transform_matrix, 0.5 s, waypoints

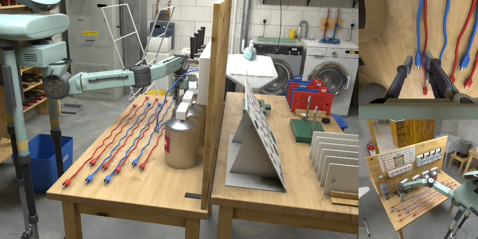R 699 459 838, 0 6 -100, -100 8 0, 27. Base. Camera 994 -1383 1458, -15 92 -36, 98 17 3
matrix: -0.077 -0.997 0.005 0.699 -0.995 0.078 0.056 0.459 -0.056 0.000 -0.998 0.838; gripper: 0.027
base: 0.000 0.000 0.000

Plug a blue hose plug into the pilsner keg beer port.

matrix: -0.085 -0.996 0.003 0.714 -0.994 0.085 0.068 0.455 -0.068 0.002 -0.998 0.826; gripper: 0.022
